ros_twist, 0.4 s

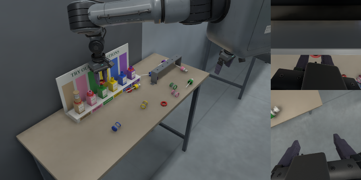R 300 -237 933, 19 -6 -98, 25 -96 11, 94. L 428 465 954, 0 0 -100, 27 -96 0, 35. Base. Camera -517 669 1611, 73 -31 -60, -39 -92 0

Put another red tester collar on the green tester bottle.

right_twist: {linear: {x: 0.000, y: 0.000, z: 0.000}, angular: {x: 0.00, y: 0.00, z: 0.00}}
right_gripper: {position: 0.094}
left_twist: {linear: {x: 0.005, y: 0.002, z: -0.018}, angular: {x: 0.00, y: 0.00, z: 0.00}}
left_gripper: {position: 0.025}
cmd_vel: {linear: {x: 0.000, y: 0.000}, angular: {z: 0.000}}
